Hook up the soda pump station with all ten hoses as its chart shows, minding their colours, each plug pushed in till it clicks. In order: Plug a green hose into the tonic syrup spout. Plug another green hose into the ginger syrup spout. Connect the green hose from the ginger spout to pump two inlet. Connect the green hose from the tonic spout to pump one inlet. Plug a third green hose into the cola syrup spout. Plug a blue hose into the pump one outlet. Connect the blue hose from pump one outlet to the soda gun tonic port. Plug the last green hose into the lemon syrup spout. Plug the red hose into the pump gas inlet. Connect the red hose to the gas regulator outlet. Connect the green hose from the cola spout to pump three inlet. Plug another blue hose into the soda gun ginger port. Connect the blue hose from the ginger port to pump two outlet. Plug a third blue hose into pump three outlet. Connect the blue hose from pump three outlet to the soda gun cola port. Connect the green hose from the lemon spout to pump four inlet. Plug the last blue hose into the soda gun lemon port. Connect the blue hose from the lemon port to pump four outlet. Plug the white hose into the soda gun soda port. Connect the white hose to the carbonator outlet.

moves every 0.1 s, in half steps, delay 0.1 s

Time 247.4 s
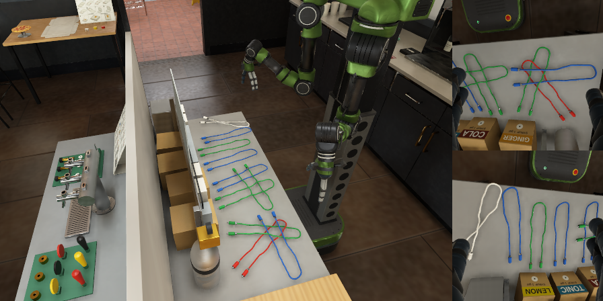C542 R532722646504598483542483411126t500426646i512573647m488573647e608703610 L586721443496598517506517402126t500574646i512427647m488427647e632703513

R510550467503528500500 Lt500488500i500512500m500512500
R511556463503532500500t500511499i500490499m500490499 Lt500489500i500511500m500511500
R511560460504534501500t500511500i500489500m500489500 Lt500489500i500511500m500511500
R509562462504534501500t500511500i500489500m500489500 Lt500489500i500511500m500511500
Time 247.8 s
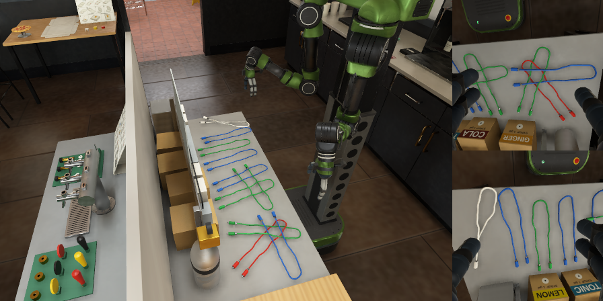C542 R534731639501599484525484404100t500441646i512558647m488558647e616702609 L586721443496598517506517402099t500559646i512442647m488442647e632703513

R509562462504534501500t500512500i500488500m500488500 Lt500489500i500511500m500511500
R509562462503536500500t500511498i500489498m500489498 Lt500489500i500511500m500511500
R509562459503536500500t500511493i500488493m500488493 Lt500489500i500511500m500511500
R509562459503534500500t500513487i500487487m500487487 Lt500489500i500511500m500511500
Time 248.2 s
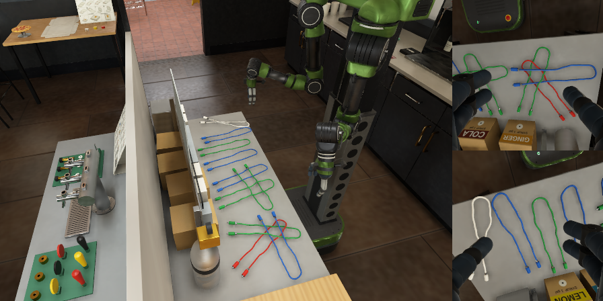C542 R535741633498599487506487401074t500454645i512545646m488545646e620701610 L586721443496598517506517402075t500547646i512454647m488454647e632703513

R508560460503534500500t500513486i500488486m500488486 Lt500489500i500512500m500512500
R509560462503534500500t500512491i500489491m500489491 Lt500488500i500512500m500512500
R509560462504536498500t500511496i500490496m500490496 Lt500488500i500512500m500512500
R511562460504534498500t500509499i500491499m500491499 Lt500487500i500513500m500513500
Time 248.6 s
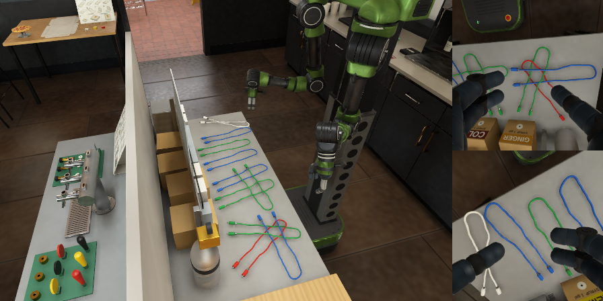C542 R537754625496599490482490402039t500472630i512527631m488527631e622701614 L586721443496598517506517402044t500531646i512470647m488470647e632703513

R508562460504534498500t500506499 Lt500496499i500503499m500503499
R508562460501534498500t500505500i500495500m500495500 Lt500486495i500511497m500511497
R508560460501536498500t500506497i500496498m500496498 Lt500497499i500502499m500502499
R508560460502536497500t500502500i500498500m500498500 Lt500488497i500510498m500510498
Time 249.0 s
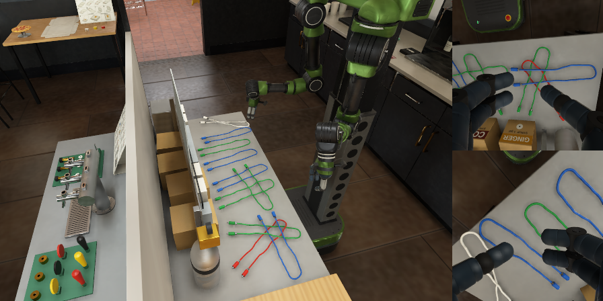C542 R538765618495600493461492408024t500479629i512520630m488520630e619701616 L586721443496598517506517402022t500519643i512480645m488480645e632703513

R509560459502534497500t500506497i500496498m500496498 Lt500502502i500500501m500500501
R508562460502534497500t500499501i500500501m500500501 Lt500495499i500504499m500504499
R509562462502534497500 Lt500485494i500512496m500512496
R509560462502536497500 Lt500503501i500499501m500499501
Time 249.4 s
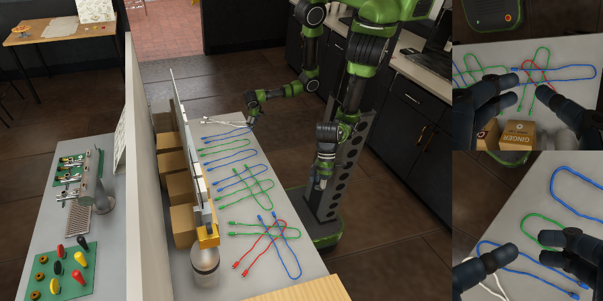C542 R539777611496600497442495419021t500481629i512519630m488519630e614702617 L586721443496598517506517402009t500512642i512486644m488486644e632703513

R509560462501536498500 Lt500508503
R508560460500534497500
R509560459500534497500
R507558458501534496500
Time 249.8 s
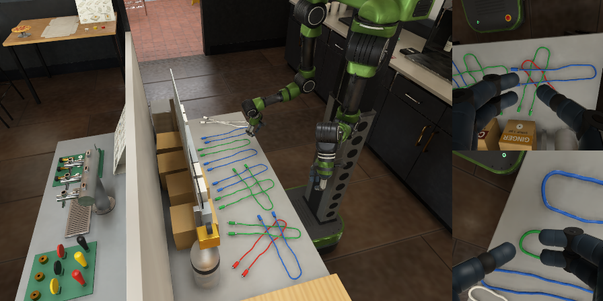C542 R541788603497600499426497433023t500480629i512519631m488519631e607703616 L586721443496598517506517402020t500519645i512482646m488482646e632703513

R510554455501536496500
R511548450501534496500
R511538450500530497500
R510528457500526497500
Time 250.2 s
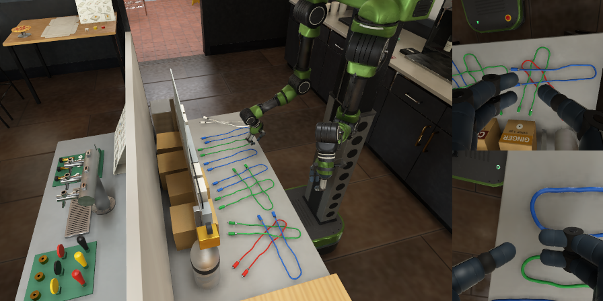C542 R542796596499600501414500448023t500480629i512519631m488519631e601703614 L586721443496598517506517402021t500520645i512482646m488482646e632703513

R506516472
R506508489498508499500
hold
hold
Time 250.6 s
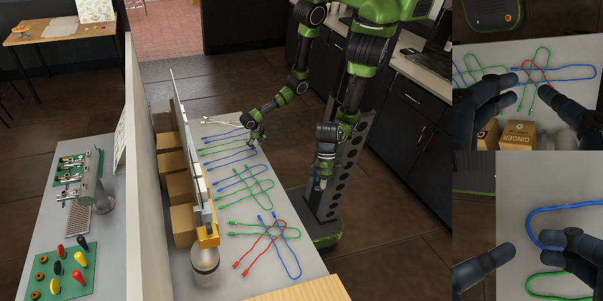C542 R543799591500600501410500457023t500480629i512519631m488519631e598703613 L586721443496598517506517402021t500520645i512482646m488482646e632703513

R502498501
R500500500500498500500
R499510502500488500500t500502499i500498499m500498499
R496522505500478500500t500503500i500497500m500497500
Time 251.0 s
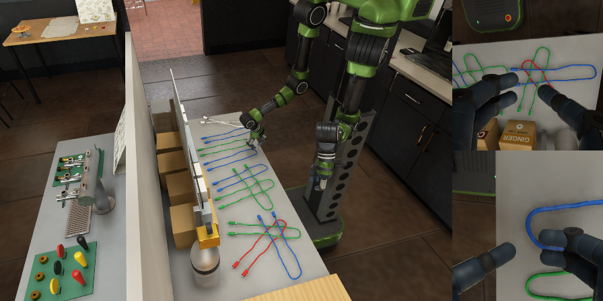C542 R543800591500600500411500455022t500480629i512519631m488519631e597703613 L586721443496598517506517402021t500520645i512482646m488482646e632703513

R495530506499470502500t500503499i500498499m500498499
R496532505499468502500t500501500i500499500m500499500
R498530503499472502500
R498526503500478500500t500500501
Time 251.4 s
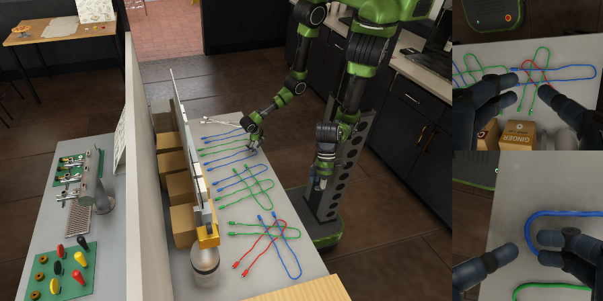C542 R542806592500600500420500439018t500482629i512517630m488517630e594703611 L586721443496598517506517402021t500520645i512482646m488482646e632703513

R498522503500486500500
R500518503
R502512501
hold
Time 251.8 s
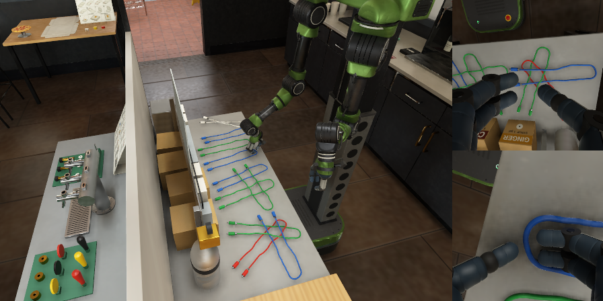C542 R542809592500600500424500435017t500483629i512517630m488517630e592703610 L586721443496598517506517402021t500520645i512482646m488482646e632703513

hold
Rt500503501i500496501m500496501
Rt500504501
Rt500504501i500495500m500495500
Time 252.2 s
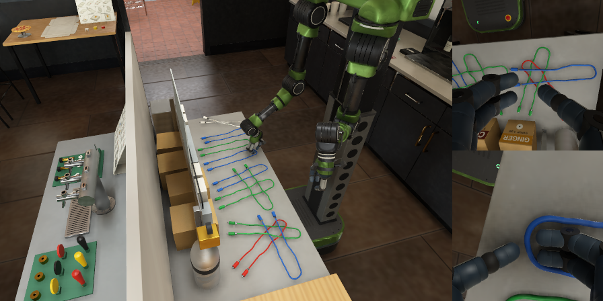C542 R542809592500600500424500435012t500486629i512515631m488515631e592703610 L587721443496598517506517402021t500520645i512482646m488482646e632703513

Rt500504501i500494500m500494500
R500502500t500504501i500495500m500495500
Rt500504501i500495500m500495500
Rt500504501i500494500m500494500
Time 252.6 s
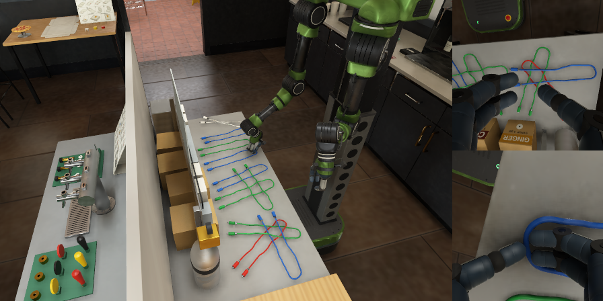C542 R542809592500600500424500435003t500490629i512509631m488510631e592703610 L587721443496598517506517402021t500520645i512482646m488482646e632703513

Rt500504500i500494499m500494499
Rt500499500i500494499m500493499
Ri500493499m500498499
Rt500502499i500497498m500497498
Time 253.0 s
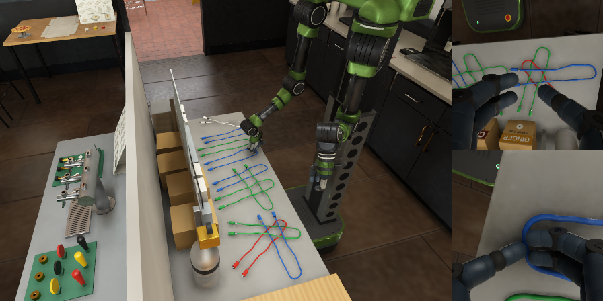C542 R542809592500600500424500435000t500489629i512505632m488506632e592703610 L587721443496598517506517402021t500520645i512482646m488482646e632703513

Rt500506497i500496497m500496497
Rt500510495i500495495m500493495
Rt500510495i500494496
Ri500494496
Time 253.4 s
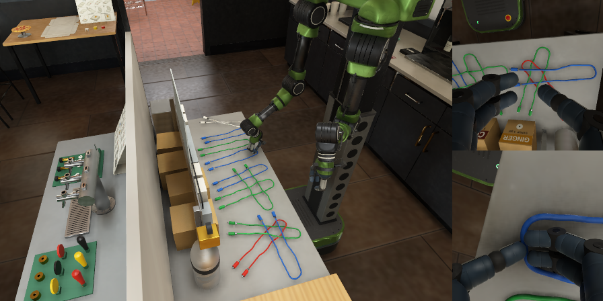C542 R542809592500600500424500435000t500491629i512505631m488506631e592703610 L587721443496598517506517402021t500520645i512482646m488482646e632703513

hold
hold
R500492500
R500482500
R500470500
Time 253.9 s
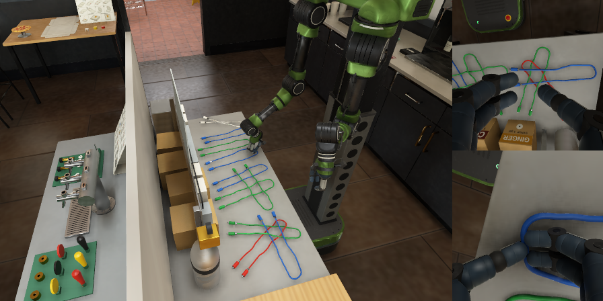C542 R542808592500600500424500435000t500491629i512506631m488506630e593703610 L586721443496598517506517402021t500520645i512482646m488482646e632703513

R497460500500500503500
R485434493497498510500
R467406487494494521500
R455386480492492527500
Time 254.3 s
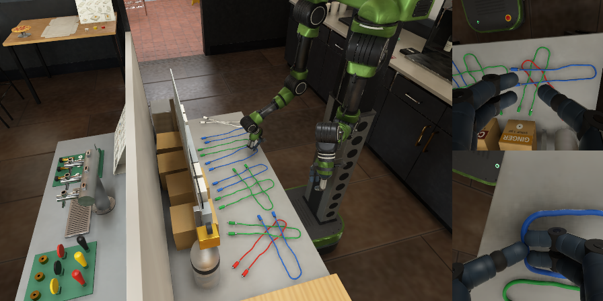C542 R540799591496600499425496434000t500491629i512506631m488506630e599703613 L586721443496598517506517402021t500520645i512482646m488482646e632703513

R449380478490492530500
R447380477490492530500
R446380479487492530500
R447380480487490530500
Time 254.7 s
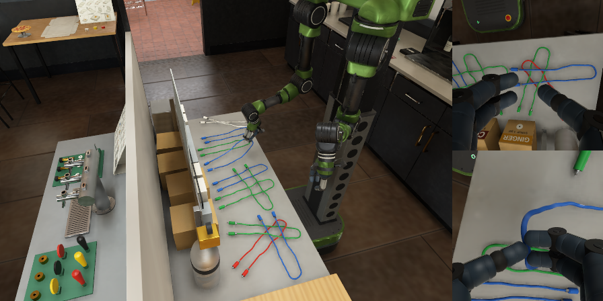C542 R530778587479597492430479431000t500491629i512506631m488506630e606703617 L586721443496598517506517402021t500520645i512482646m488482646e632703513

R447380480490490530500
R447380480492488530500
R449380478497488530500
R449378478503484535500
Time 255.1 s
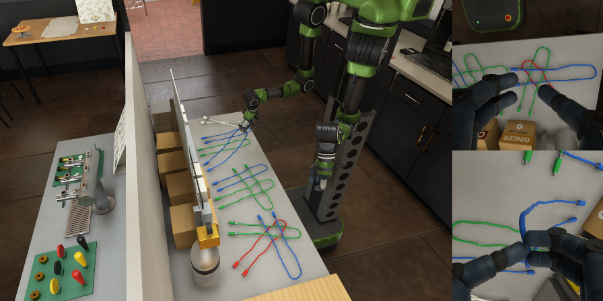C542 R520757583463591484440463429000t500492629i512506631m488506630e607703617 L586721443496598517506517402021t500520645i512482646m488482646e632703513

R451378478509482537500
R453378479512480537500
R453378479513480535500
R452378481513480535500
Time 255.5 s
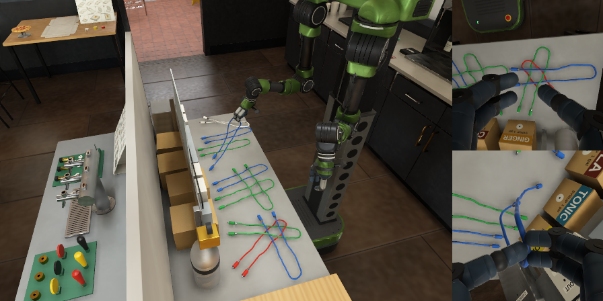C542 R512737579448583483456456422000t500492629i512506631m488506630e606703617 L586721443496598517506517402021t500520645i512482646m488482646e632703513

R452380481513482533500
R449380484511484531500
R443384492511486529500
R432400516510494523500
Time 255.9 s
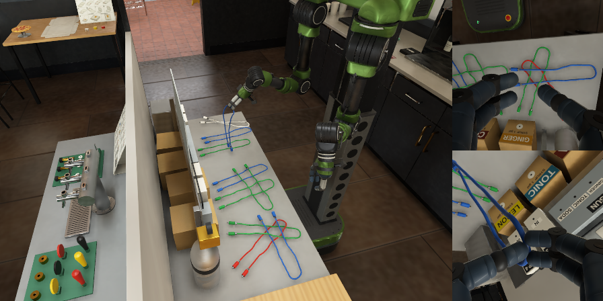C542 R501713575432571481477455414000t500492629i512506631m488506630e598703612 L586721443496598517506517402021t500520645i512482646m488482646e632703513

R423422544511504516500
R420452575511512506500
R421478596511518496500
R429494612510520493500
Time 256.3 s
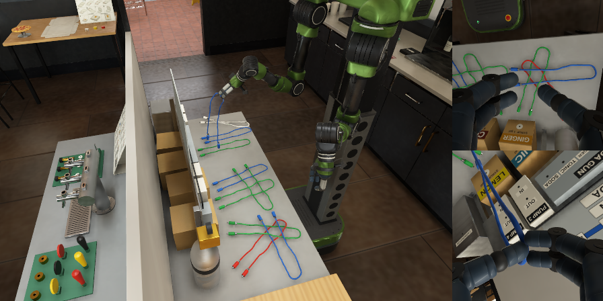C542 R487700583427567487478459411000t500492629i512506631m488506630e586702607 L586721443496598517506517402021t500520645i512482646m488482646e632703513

R437500618510522490500
R446500623509522489500
R452498625509520489500
R460496628509520489500
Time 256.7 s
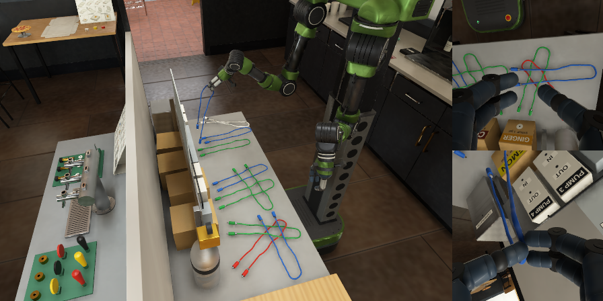C542 R475700604431572500464466413000t500492629i512506631m488506630e576700608 L586721443496598517506517402021t500520645i512482646m488482646e632703513

R467494628506520489500
R474492632506520489500
R481492629506520489500
R488492617506518489500
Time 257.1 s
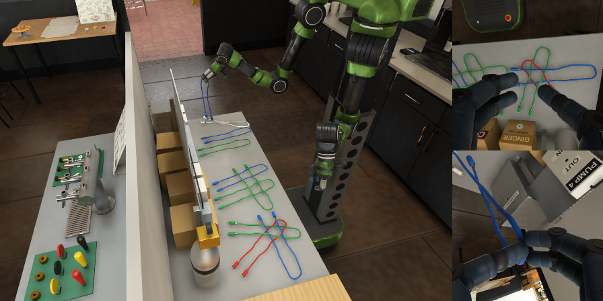C542 R468699628437577511452472417000t500492629i512506631m488505630e566697612 L586721443496598517506517402021t500520645i512482646m488482646e632703513

R494494596505514491500
R499494560
R502496527501504498500
hold
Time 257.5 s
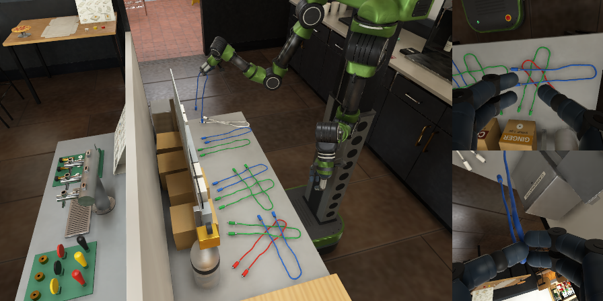C542 R466699643442580517445476420000t500492629i512505631m488505630e562696616 L586721443496598517506517402021t500520645i512482646m488482646e632703513

hold
hold
hold
hold
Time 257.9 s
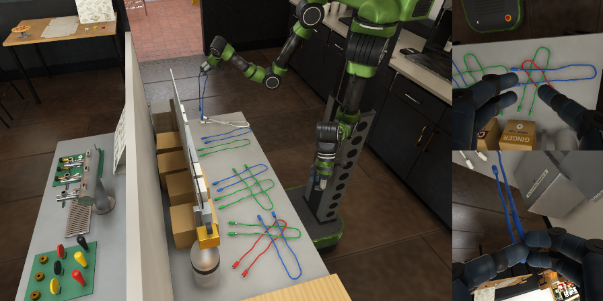C542 R466698644442580517444476420000t500492629i512505631m488505630e562696616 L586721443496598517506517402021t500520645i512482646m488482646e632703513

hold
hold
hold
hold
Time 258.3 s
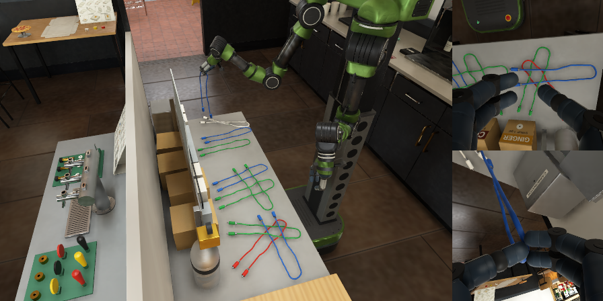C542 R466699644442580517444477420000t500492629i512505631m488505630e562696616 L586721443496598517506517402021t500520645i512482646m488482646e632703513

hold
hold
hold
hold
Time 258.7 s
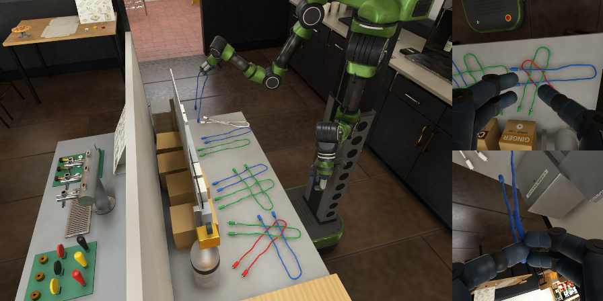C542 R466699643442580517444477420000t500492629i512505631m488505630e562696616 L586721443496598517506517402021t500520645i512482646m488482646e632703513

hold
hold
hold
hold
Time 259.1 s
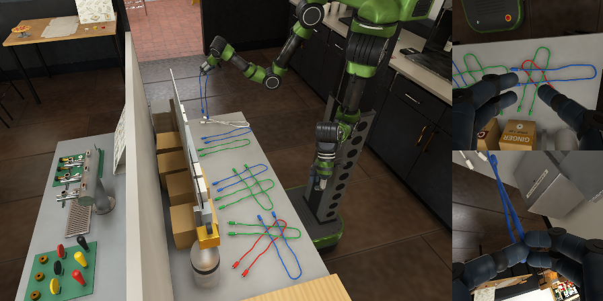C542 R466699643442580517444477420000t500492629i512505631m488505630e562696616 L586721443496598517506517402021t500520645i512482646m488482646e632703513

hold
hold
hold
hold
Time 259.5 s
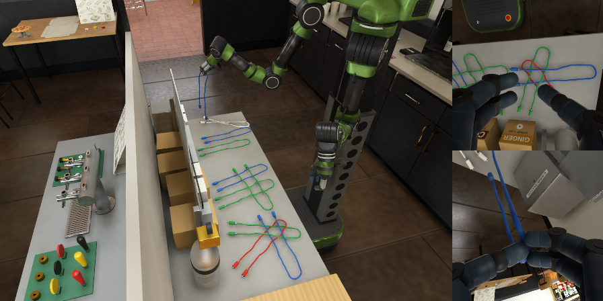C542 R466699644442580517444477420000t500492629i512505631m488505630e562696616 L586721443496598517506517402021t500520645i512482646m488482646e632703513

hold
hold
hold
hold
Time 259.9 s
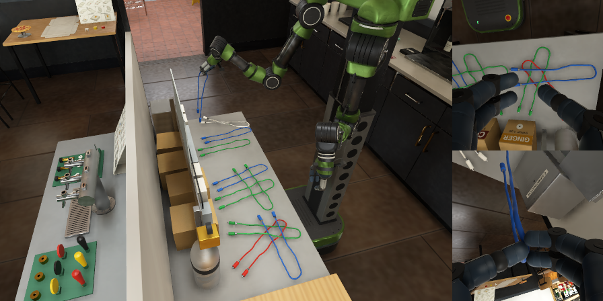C542 R466699643442580517444477420000t500492629i512505631m488505630e562696616 L586721443496598517506517402021t500520645i512482646m488482646e632703513

hold
hold
hold
hold
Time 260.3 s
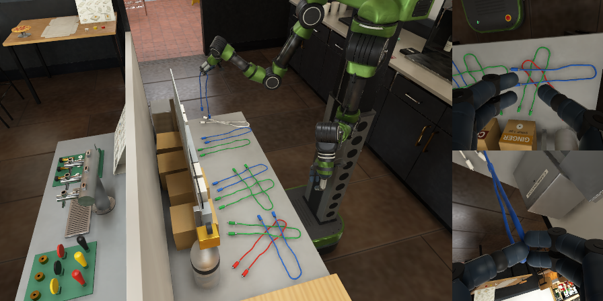C542 R466699644442580517444477420000t500492629i512505631m488505630e562696616 L586721443496598517506517402021t500520645i512482646m488482646e632703513

hold
hold
hold
hold
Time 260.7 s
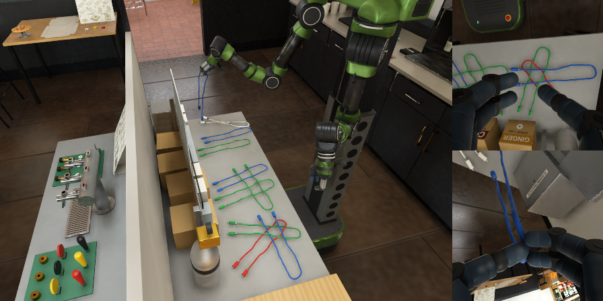C542 R466699644442580517444476420000t500492629i512505631m488505630e562696616 L586721443496598517506517402021t500520645i512482646m488482646e632703513

R503532502492504497500
R506568505486510492500
R513602510479514489500
R523614515475518486500
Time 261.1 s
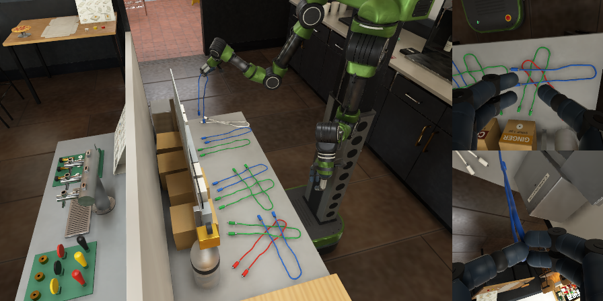C542 R467706644445582515441474424000t500492629i512505631m488505630e563696617 L586721443496598517506517402021t500520645i512482646m488482646e632703513

R541612529479518481500
R558604540486516479500
R569594551490514477500
R577588554493514477500
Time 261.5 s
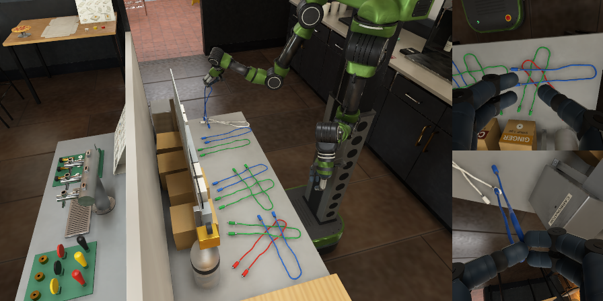C542 R474727649456589510430473434000t500492629i512505631m488506630e568698619 L586721443496598517506517402021t500520645i512482646m488482646e632703513

R583586553494516475500
R583586549492516474500
R585588543490516474500
R585590540490516474500
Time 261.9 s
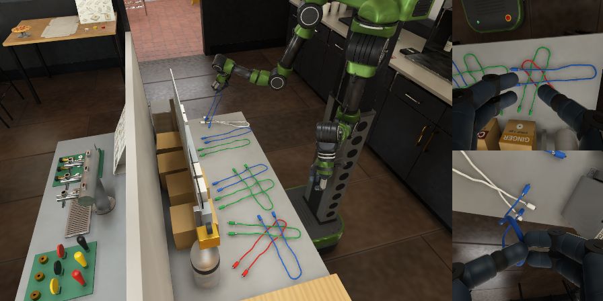C542 R489743659472595509421482442000t500492629i512505631m488505630e573699621 L586721443496598517506517402021t500520645i512482646m488482646e632703513

R583594536491516475500
R580596534490516477500
R576600533491516478500
R571604532491514478500
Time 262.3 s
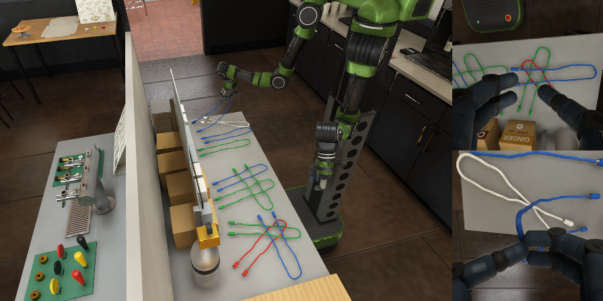C542 R503760666487599505413491451000t500492628i512505631m488506631e576700623 L586721443496598517506517402021t500520645i512482646m488482646e632703513

R565608530492512481500
R562610528492510484500
R559612525496508489500
R554612521
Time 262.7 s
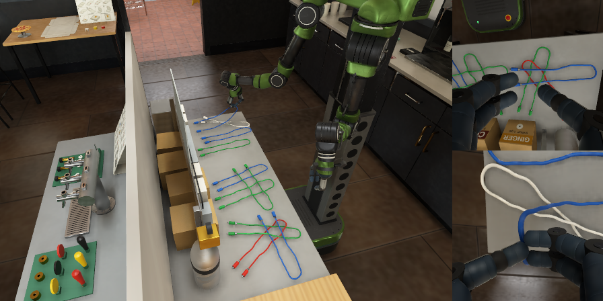C542 R515780671499600500409499458000t500492628i512505631m488506631e573699627 L586721443496598517506517402021t500520645i512482646m488482646e632703513

R548606517
R541594516
R533574513
R525556510
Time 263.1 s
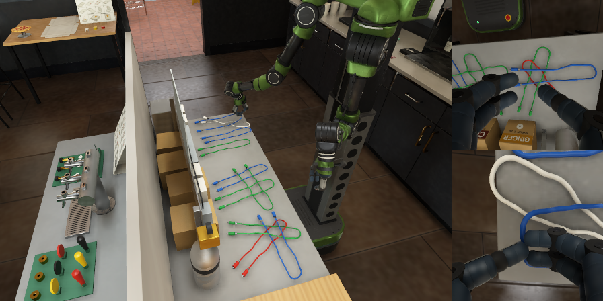C542 R523799675501600500409500459000t500492628i512505631m488506631e569696632 L586721443496598517506517402021t500520645i512482646m488482646e632703513

R515532504
hold
hold
R503498500
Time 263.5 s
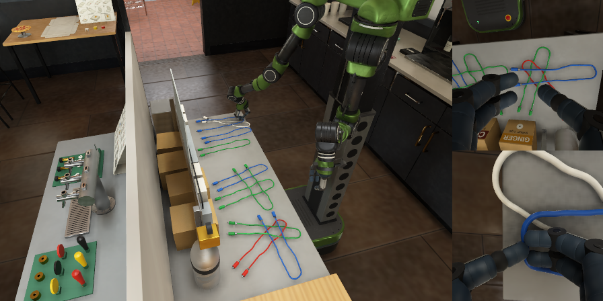C542 R525805676500600500409500459000t500492628i512505631m488506631e567695634 L586721443496598517506517402021t500520645i512482646m488482646e632703513

hold
Rt500506496
Rt500500498i500500498m500501498
Rt500488501i500513500m500513500
Rt500480501i500518500m500519500
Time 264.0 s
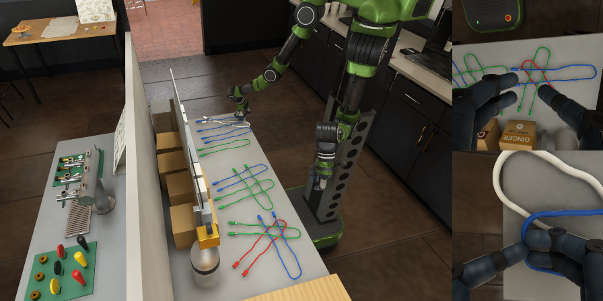C542 R525805676500600500409500459002t500490628i512508630m488509630e567695633 L586721443496598517506517402021t500520645i512482646m488482646e632703513

Rt500481502i500519501m500519501
Ri500513500
Rt500496500
hold
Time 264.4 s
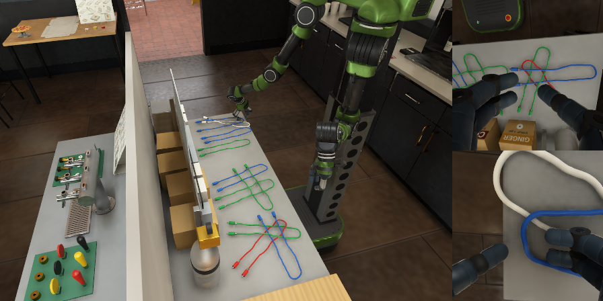C542 R525805676500600500409500459039t500471630i512527631m488527631e567695633 L586721443496598517506517402021t500520645i512482646m488482646e632703513

Rt500497500i500504500m500504500
Rt500489508i500509507m500510507
hold
Ri500507506m500507506
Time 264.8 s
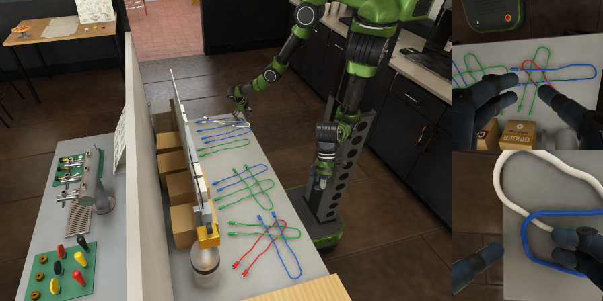C542 R525805676500600500409500459056t500463636i512535636m488536636e567695633 L586721443496598517506517402021t500520645i512482646m488482646e632703513

Ri500503503
hold
R503496500
R503484500
R503468500
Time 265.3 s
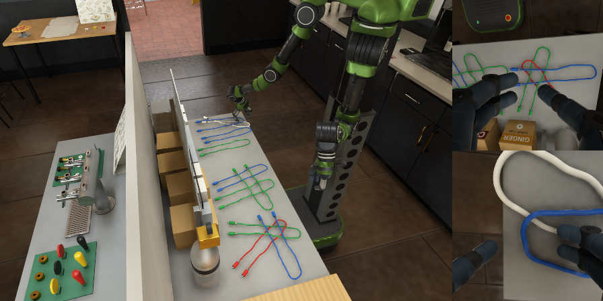C542 R525804676500600500409500459061t500460637i512538639m488538639e568696633 L586721443496598517506517402021t500520645i512482646m488482646e632703513

R501458498
R500454500
R501456498
R503458500
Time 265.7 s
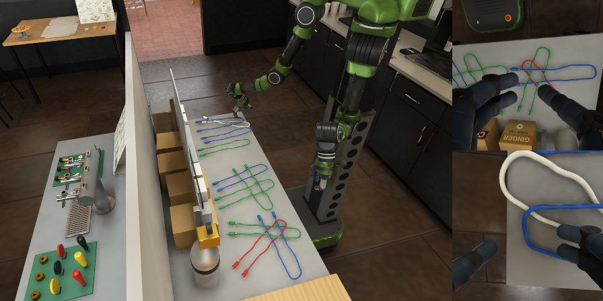C542 R525797676500600500409500459061t500460637i512538639m488538639e573698629 L586721443496598517506517402021t500520645i512482646m488482646e632703513

R502470501
hold
hold
hold
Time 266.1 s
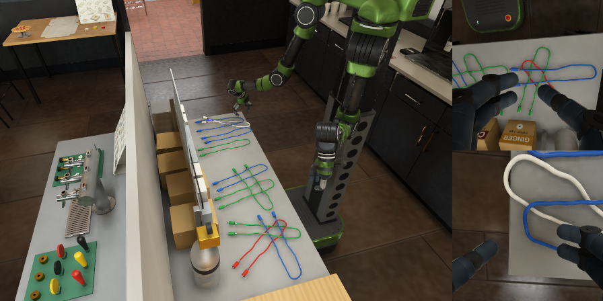C542 R525793676500600500409500459061t500460637i512538639m488538639e575699628 L586721443496598517506517402021t500520645i512482646m488482646e632703513

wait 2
Lt500503501i500496501m500496501
Lt500516504i500483504m500483504
Lt500533505i500464505m500464505
Lt500543501i500458501m500458501
Lt500538497i500462496m500462496
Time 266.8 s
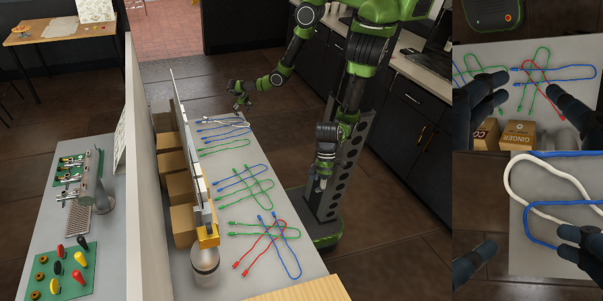C542 R525793676500600500409500459061t500460637i512538639m488538639e575699628 L586721443496598517506517402069t500543650i512457652m488457652e632703513

Lt500525495i500476495m500476495
hold
hold
Li500499499m500499499
